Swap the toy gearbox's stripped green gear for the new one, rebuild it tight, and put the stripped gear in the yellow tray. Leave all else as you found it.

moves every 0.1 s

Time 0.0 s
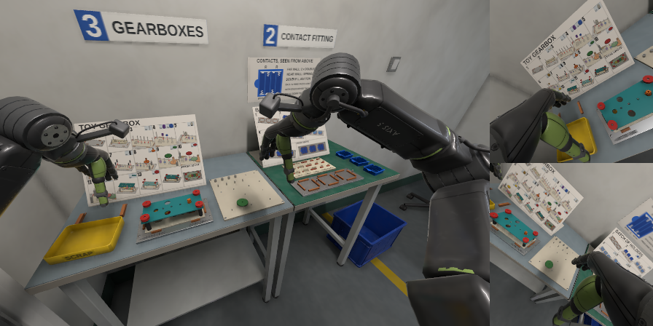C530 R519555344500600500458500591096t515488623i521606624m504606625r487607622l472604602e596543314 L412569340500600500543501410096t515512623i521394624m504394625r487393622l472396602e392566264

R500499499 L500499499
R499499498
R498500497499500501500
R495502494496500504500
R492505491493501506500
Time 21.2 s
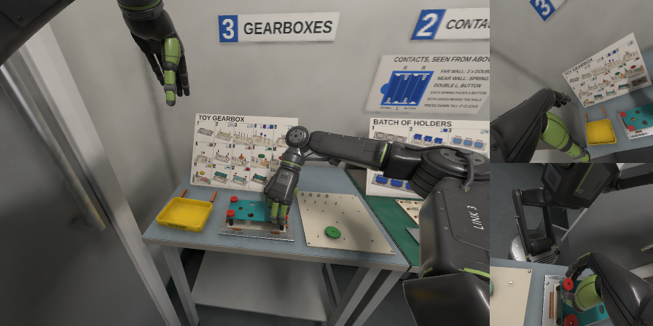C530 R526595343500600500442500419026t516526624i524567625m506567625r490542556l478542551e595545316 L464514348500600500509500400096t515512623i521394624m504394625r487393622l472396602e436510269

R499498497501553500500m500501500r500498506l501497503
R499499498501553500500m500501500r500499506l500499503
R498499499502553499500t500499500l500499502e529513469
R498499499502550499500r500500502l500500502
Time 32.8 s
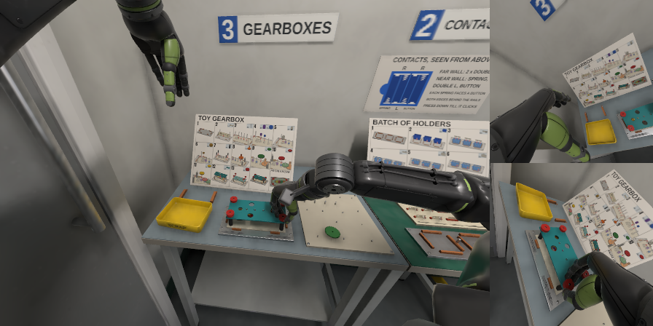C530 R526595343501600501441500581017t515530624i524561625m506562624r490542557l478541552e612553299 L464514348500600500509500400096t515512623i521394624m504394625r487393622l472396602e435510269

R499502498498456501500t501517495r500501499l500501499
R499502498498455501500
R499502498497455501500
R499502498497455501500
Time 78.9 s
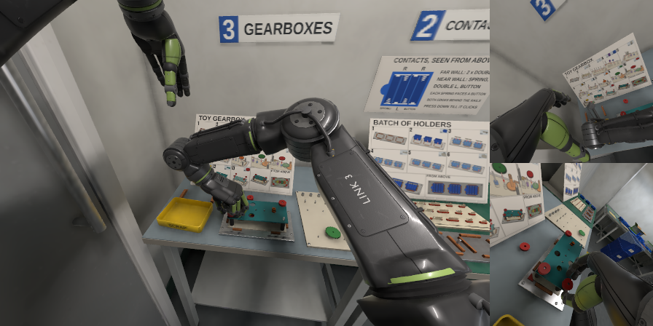C530 R487596346500600500600500491030t515524624i524569625m506570625r490540566l478539559e528526324 L464515348500600500509500400096t515512623i521394624m504394625r487393622l472396602e436510269

Rt500505501
R501499499500499500500t500505500i500495500m500494500
R501499499500497500500i500498499m500499499
R500499499500494500500t500508498i499496499m500497499r500500499l501500499
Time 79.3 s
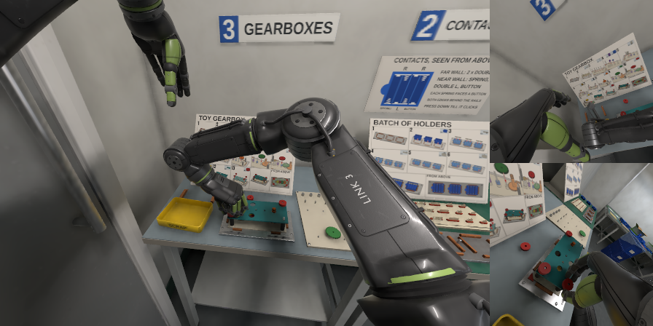C530 R487596346500600500600500493021t515528625i524564625m506564625r490540566l478539559e529526324 L465515348500600500509500400096t515512623i521394624m504394625r487393622l472396602e436510269

R500499499500490500500t501514496i499494499m500495498r500500497l501500497
R500499499500479500500t501515496i499493499m500494498
R501499499500467501500i499493498m500494498r500500497l501500497e510489497
R501499499499457501500r500500497l501500497
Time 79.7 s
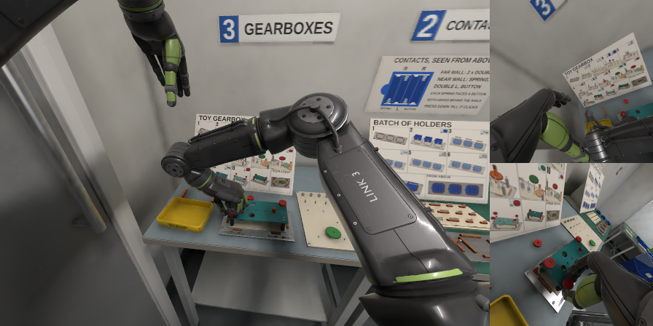C530 R487596346500600500597500525018t516530624i523563625m506563625r490540563l479539557e532523323 L465515348500600500509500400096t515512623i521394624m504394625r487393622l472396602e436510269

R501500499499450500500t501514496
R501500499499447500500t500517495i499493498m499494498r500500497l500500498e532489498
R501500499499446500500t500519494i499492498m499493498r500501497l500500498
R501501499499446500500m500493497
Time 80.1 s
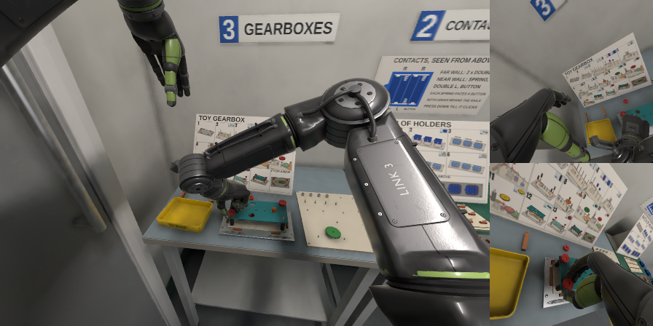C530 R487596346500600500559500580017t516530625i523563625m506562625r490540560l479539554e545518323 L465514348500600500509500400096t515512623i521394624m504394625r487393622l472396602e436510269

R501501499498446500500i499492497r500501498l500501498e551504499
R501502499498446500500r500501498
R500502498498446501500e554516496
R500502498498449501500
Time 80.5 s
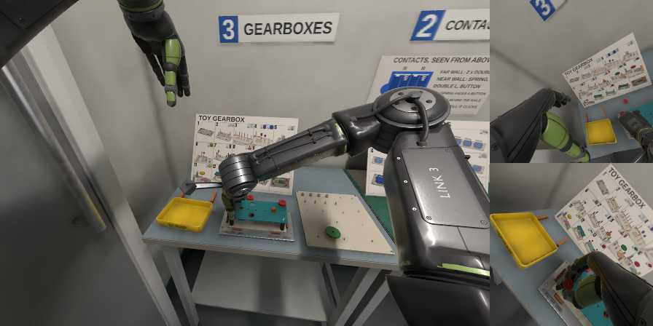C530 R487595346500600500472500596017t516531624i524563625m506562624r490541557l479540552e567522322 L464514348500600500509500400096t515512623i521394624m504394625r487393622l472396602e436510269

R500503497498453500500r499501499l500501499
R500503498498457500500e530518496
R500503498498461501500
R500503498498464501500
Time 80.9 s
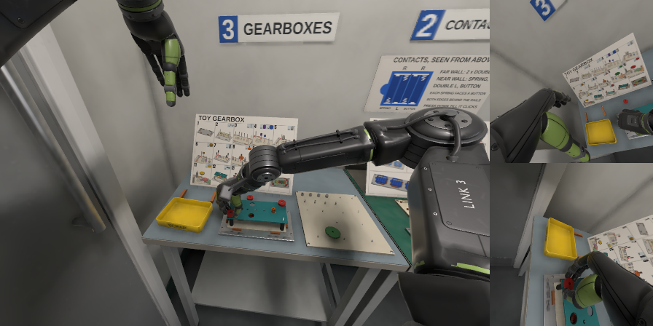C530 R487595346500600501419500559017t515531624i524563625m506563624r490542556l478541551e581529320 L464514348500600500509500400096t515512623i521394624m504394625r487393622l472396602e435510269

R500503497498465500500
R500503497498465500500
R500503497497465500500
R500503497497462500500
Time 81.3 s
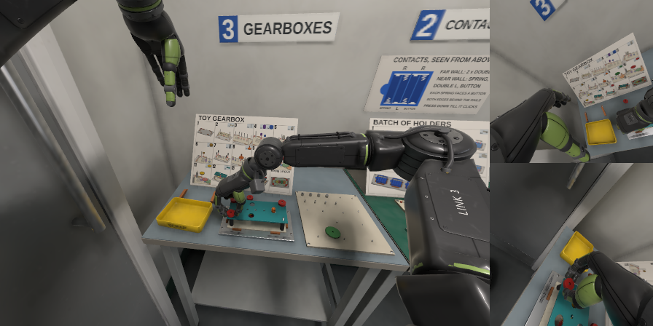C530 R487595347500600502401500510017t515531624i524562625m506563624r490542556l478541551e583538322 L464514348500600500509500400096t515512623i521394624m504394625r487393622l472396602e435510269

R499502497497458500500
R499502498497455500500
R499502498497450500500e463512517
R499501498498447500500
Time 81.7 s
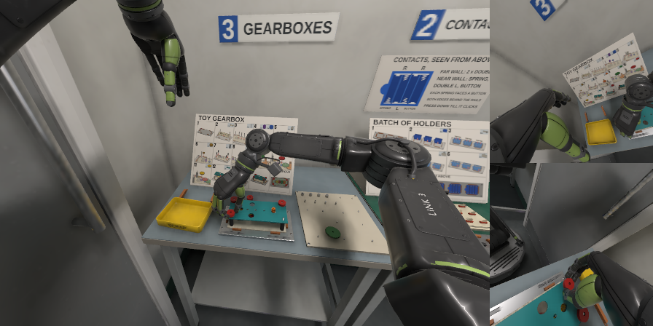C530 R487595347500600501411500455017t515531624i524562625m506563624r490542556l478541551e572545328 L464514348500600500509500400096t515512623i521394624m504394625r487393622l472396602e435510269

R499500498498445499500
R499500498498445499500e446506511
R499500498498445499500
R499499498498449499500e450501503
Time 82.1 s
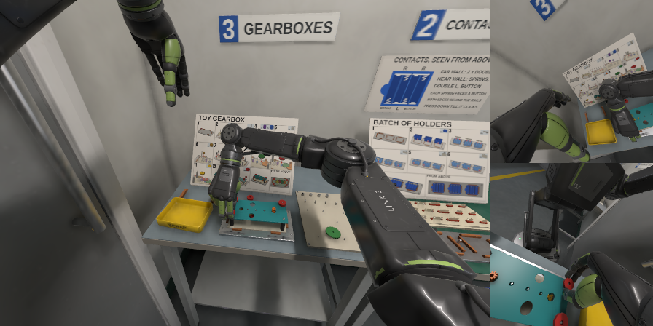C530 R487596347499600502482501402017t515531624i524563625m506563624r490542556l478541551e551547333 L464515348500600500509500400096t515512623i521394624m504394625r487393622l472396602e436510269

R499499498498469499500
R500499498499489499500
hold
hold
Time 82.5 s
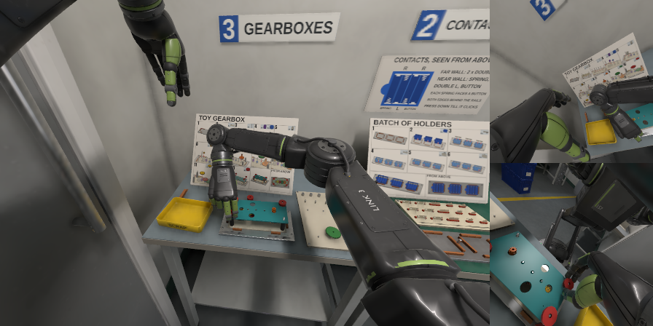C530 R487596346499600500510501401017t515531624i524563625m507563624r490542556l478541551e544547333 L465514347500600500509500400096t515512623i521394624m504394625r487393622l472396602e436510269

R500500498500507499500t500514496i499494498m499494498r500501500
R500500498500516499500t500505499i500498500m500498500
R500500498500531500500t500499500i500501500m500501500r500499500
R499500498501545500500t501497500i500503500m501503500r500499500e538498498
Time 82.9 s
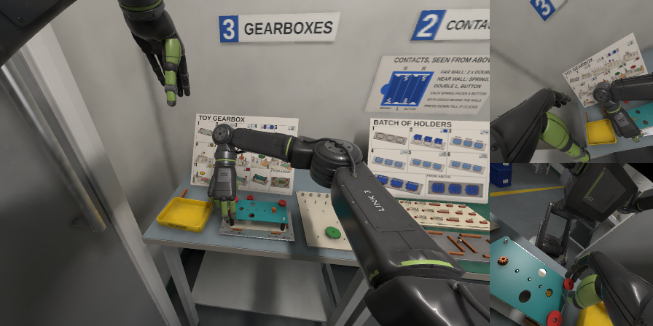C530 R488596346500600501493501400018t515530625i524563625m506563625r490543556l478541551e550548333 L465514347500600500509500400096t515512623i521394624m504394625r487393622l472396602e436510269

R499500498501552500500t501496500i500505500m500505500
R499499497501554500500e550495490
R499498497501554500500t500497500i500502500m500502500r500500501l500499501
R499498498500553500500r500499502l500499503e543489484
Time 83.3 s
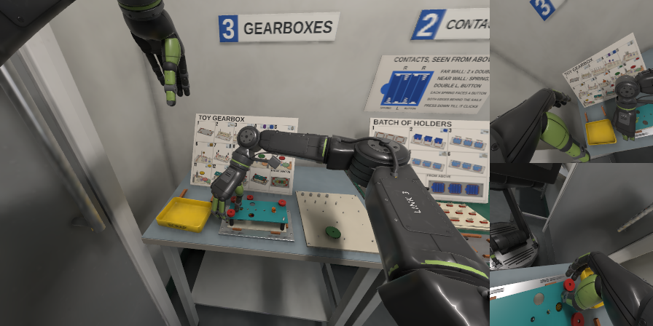C530 R487595346501600501420501440028t515525625i524568625m506568625r490542556l478541551e570545329 L464514347500600500509500400096t515512623i521394624m504394625r487393622l472396602e436510269

R499498498500551501500i500501500m500501500r500499506
R499498498501547501500l501499505e526481484
R499499499501543500500l501499504
R499499500501538500500r500500502e508476488
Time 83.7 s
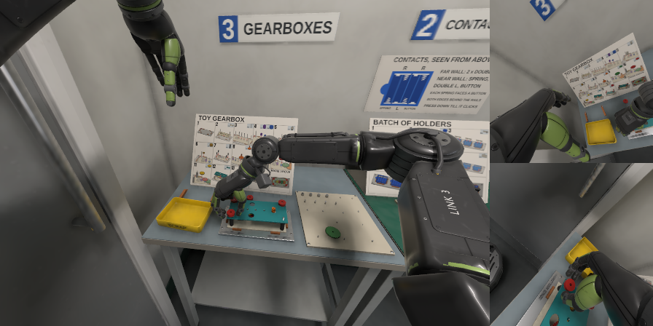C530 R487595346501600500400501506030t515524625i524569625m506569625r490541562l479539556e581537322 L464514348500600500509500400096t515512623i521394624m504394625r487393622l472396602e435510269

R500499499501536500500r500500502l500500502
R500498499501535500500r500500502e498480493
R499498499502534500500r500500502l500500502e496494500
R499499500502535500500r500500502e494506506
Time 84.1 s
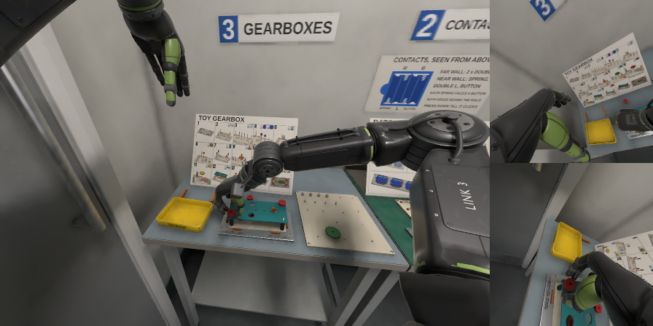C530 R487595346500600500416500554030t515524625i524569625m506569625r490541565l478539558e581530320 L464514348500600500509500400096t515512623i521394624m504394625r487393622l472396602e436510269

R499499500501539500500e488513511
R499498500501546500500e476509514
R499497500502551499500
R499497500502553499500
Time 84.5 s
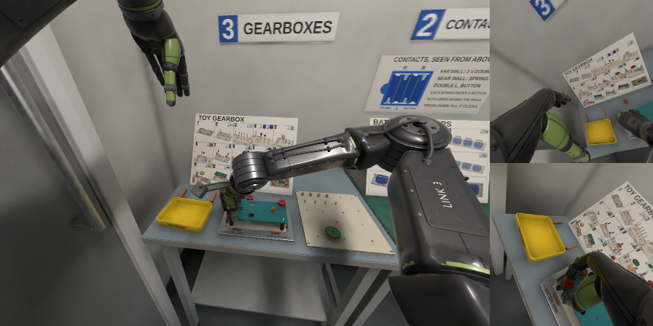C530 R487595346500600500467500595030t515524625i524569625m506569625r490541566l478539559e571532325 L464514348500600500509500400096t515512623i521394624m504394625r487393622l472396602e436510269

R499497500502553499500
R500498499502553499500e447485503
R500498499501553499500
R500497499501554499500e453493499
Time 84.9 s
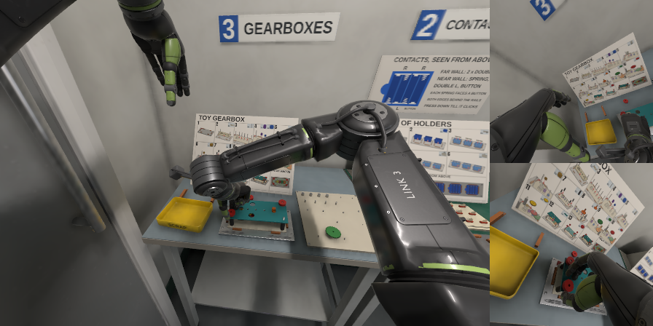C530 R487595347499600500535500594030t515524625i524569625m506569625r490541566l478539559e550527327 L464514348500600500509500400096t515512623i521394624m504394625r487393622l472396602e436510269

R500498498501553499500e455491495
R500499498501553499500e459489491
R500499498501553499500e463492490
R499499499501552500500e470500494
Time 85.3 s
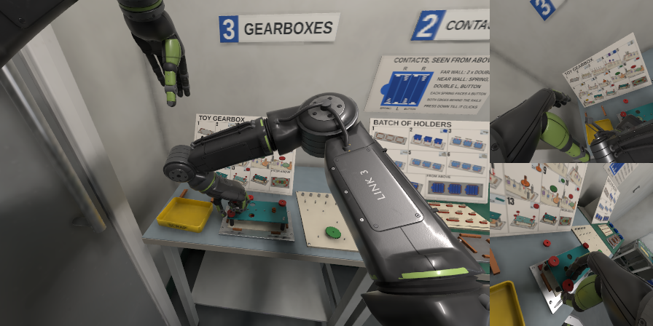C530 R487596346500600500592500539030t515524625i524569625m506569625r490541566l478539559e533524324 L464515348500600500510500400096t515512623i521394624m504394625r487393622l472396602e436510269

R499499499501542500500
R500500499500521500500
R500499499500506500500
hold
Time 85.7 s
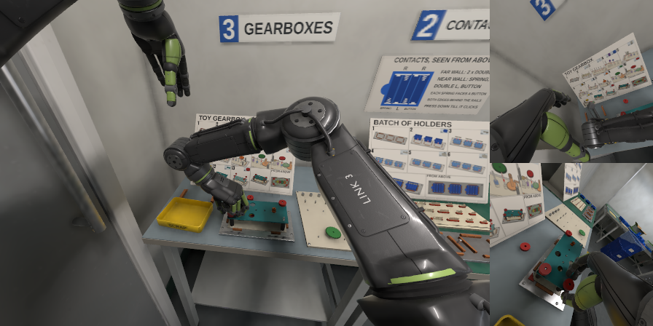C530 R487596346500600500600500491030t515524625i524569625m506569625r490541566l478539559e528526324 L465515348500600500509500400096t515512623i521394624m504394625r487393622l472396602e436510269

R500499498
Rt500506500i500496501m500496501
R500499499500499500500
Rt500506500i500495500m500495500
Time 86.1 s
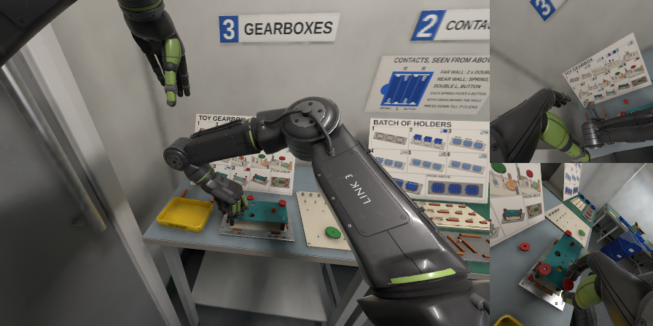C530 R487596346500600500600500491023t515528625i524566626m506566626r490541566l478539559e528526324 L464514348500600500509500400096t515512623i521394624m504394625r487393622l472396602e436510269

R500499499500498500500t500502499i500498499m500499499
R500499499500496500500t501507498i499496499m500497499r500500499
R500499499500493500500t501513496i499495498m500495498r500500497l501500497
R501499499500486500500t501511497
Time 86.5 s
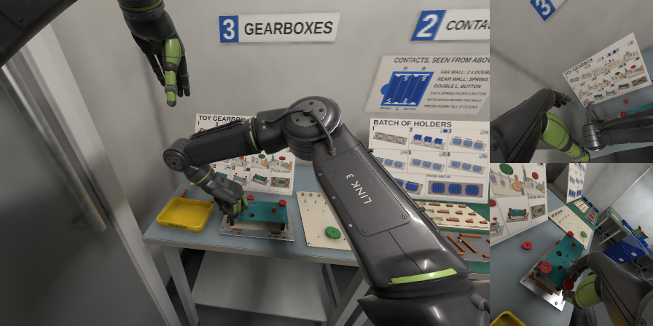C530 R487596346500600500600500497018t515530624i524563625m506564625r490541565l478539558e529525324 L465515348500600500509500400096t515512623i521394624m504394625r487393622l472396602e436510269

R501499499500474500500t501512497i499495499r500500497
R501499499500463500500t500513496i499495499m499495498r500500497l501501498e513487496
R501499499499453500500t500514496l501501498
R501499499499448500500t500515495i499494498m500495498r500500497l500501498
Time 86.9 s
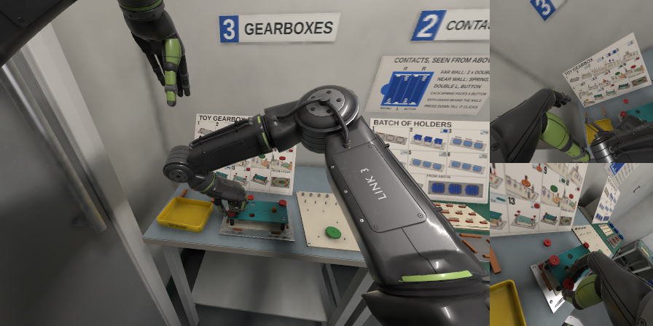C530 R487596346500600500588500548017t516530624i523563625m506563625r490541561l479540555e535520323 L465514348500600500509500400096t515512623i521394624m504394625r487393622l472396602e436510269

R502500499499446500500t500517495i499493498m500494498l500500498e536491499
R502500499499446500500r500501497l500500498
R502501498498446500500l500501498e548500499
R501501498498446500500r500501498
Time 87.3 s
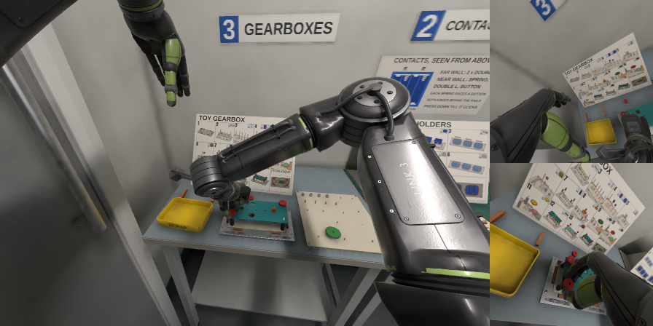C530 R487595346500600500525500597017t516531624i523563625m506563625r490541558l479540552e552518322 L464514348500600500509500400096t515512623i521394624m504394625r487393622l472396602e436510269

R501502498498445500500e556513498
R501502498498446501500t499516495r500501498l500501499
R501502498499451501500
R501503498499454500500e535519495
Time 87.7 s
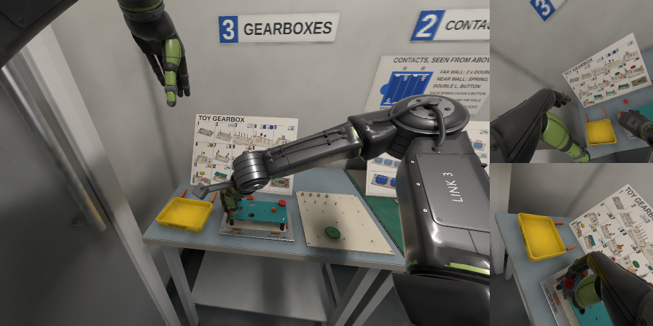C530 R487595346500600500456500590017t516532624i523563625m506563625r490542556l478542551e574525321 L464514348500600500509500400096t515512623i521394624m504394625r487393622l472396602e436510269

R500503498498458500500
R500503498498462500500
R500503498498464500500
R500503498498465500500
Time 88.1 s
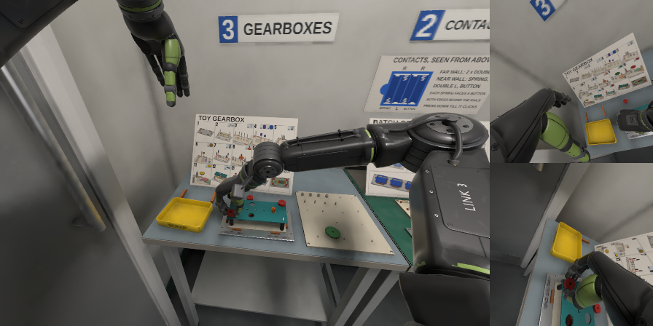C530 R487595346500600501410500543017t515532624i523563625m506564625r490542556l478542551e582532320 L464515348500600500509500400096t515512623i521394624m504394625r487393622l472396602e435510269

R500503497497465501500
R500503497497464500500
R500503498498460500500
R499502498498456500500
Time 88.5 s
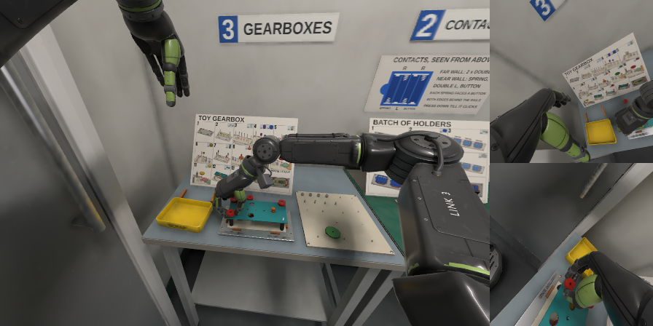C530 R487595347500600501401500490017t514531624i523562625m506564625r490542556l478542551e581541324 L464515348500600500509500400096t515512623i521394624m504394625r487393622l472396602e435510269

R499502498498453500500e471516516
R499501498498449500500
R499501499498446500500e453510516
R499501499498444500500
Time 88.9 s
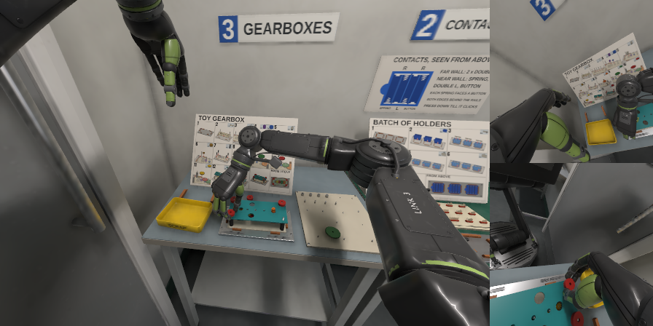C530 R488595347499600501434501425017t514531624i523562625m506563625r490542556l478542551e565546330 L464515348500600500509500400096t515512623i521394624m504394625r487393622l472396602e435510269

R499500499498445499500e445503509
R498500499498445499500
R498499498498455499500
R499499498499477499500
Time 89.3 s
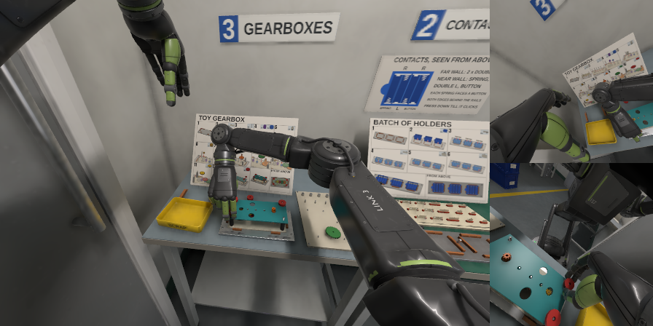C530 R488595347499600500505500400017t515531624i523562625m506563625r490542556l478542551e545547333 L464514348500600500509500400096t515512623i521394624m504394625r487393622l472396602e436510269

hold
hold
hold
R499500498500507500500t499509498i499496499m500497499
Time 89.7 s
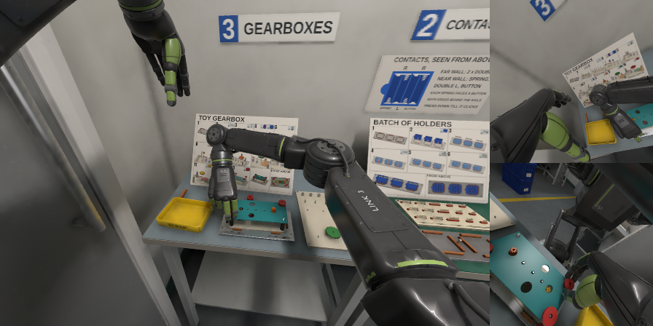C530 R488595346500600500510500401017t515531624i523562625m506563625r490542556l478542551e544548333 L465514347500600500509500400096t515512623i521394624m504394625r487393622l472396602e436510269

R499500498500516500500t500501500i500499500m500499500e511498500
R499500497500531500500t500498500i500502500m500502500
R499500497501545500500t501497500i500504500m500504500
R500500498501552500500t501497500i500505500m500505500e549498494
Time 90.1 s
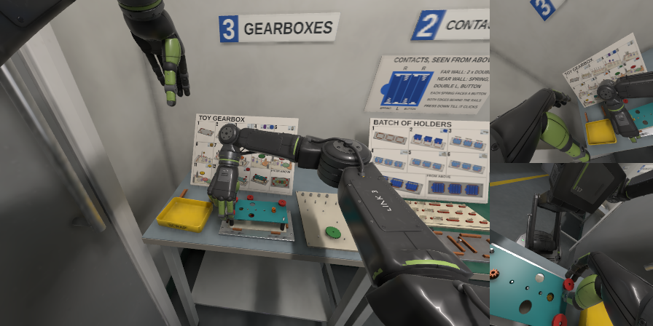C530 R487596346500600500476500403021t514528625i524564625m506564625r490542556l478542551e555547332 L464514347500600500509500400096t515512623i521394624m504394625r487393622l472396602e436510269

R500499498501553500500m500503500
R499498498501553500500e546491487
R499498498501553500500t500499500i500501500r500499502l500499501
R499498498501551500500t500499500m500501500r500498503l500500503
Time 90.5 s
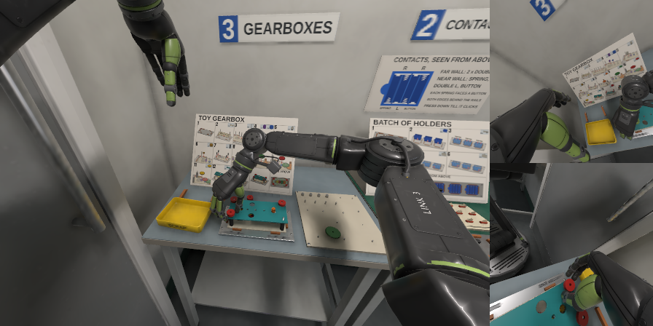C530 R487595346501600500414501448027t515526625i524568625m506568625r490542556l478542551e574544327 L464514347500600500509500400096t515512623i521394624m504394625r487393622l472396602e435510269

R499499498501547500500i500501500r500499505l501498505e526481484
R500499499502542500500t500499500r500499504l500499503
R500498500502538500500l501498504e509474487
R500499500501535500500r500500502
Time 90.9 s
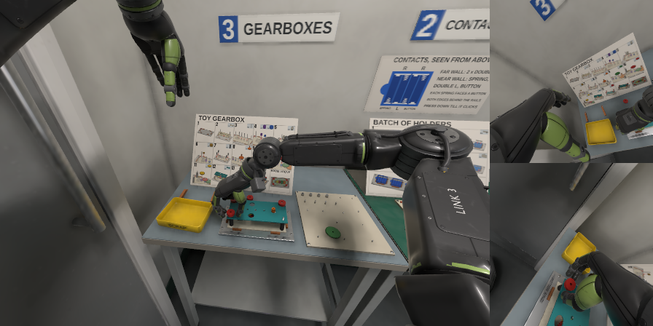C530 R487595346500600500402500520029t515525625i524569625m506569625r490540561l478540556e582534321 L464514348500600500509500400096t515512623i521394624m504394625r487393622l472396602e435510269

R500499499501535500500r500500502l501499503
R499499499501535500500r500500502l500500502e496493499
R499498499501535500500r500500502e495507506
R500498500501538500500r500500502l500500501e489513511
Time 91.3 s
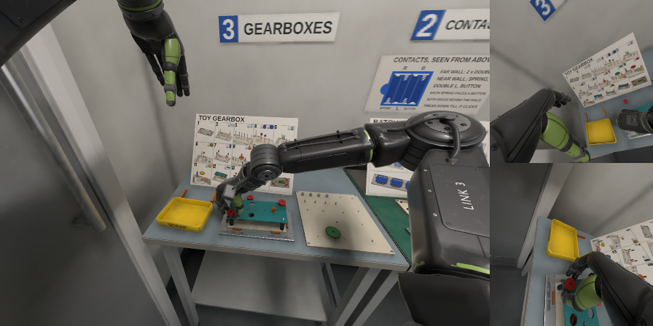C530 R487595346500600500420500560029t515525625i524569625m506569625r490540564l479539559e580531321 L464514348500600500509500400096t515512623i521394624m504394625r487393622l472396602e436510269

R499498501502545500500e476509514
R499498500502551499500r500500501
R499497499502554499500
R499497499502554499500
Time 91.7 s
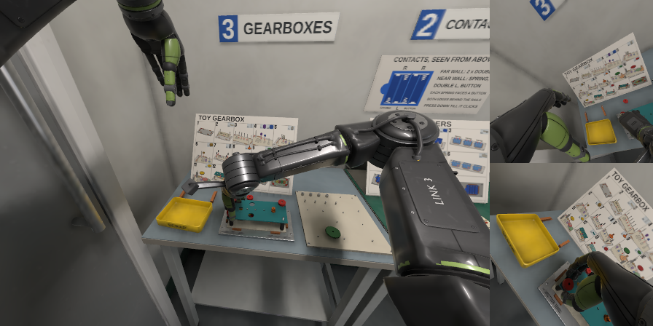C530 R487595346500600500486500599029t515525625i524569625m506569625r490540565l479539559e566530326 L464514348500600500509500400096t515512623i521394624m504394625r487393622l472396602e436510269

R500498499502553499500e446484503
R500498499501553499500
R500497499501553499500e453494499
R500499498501553499500e456493495
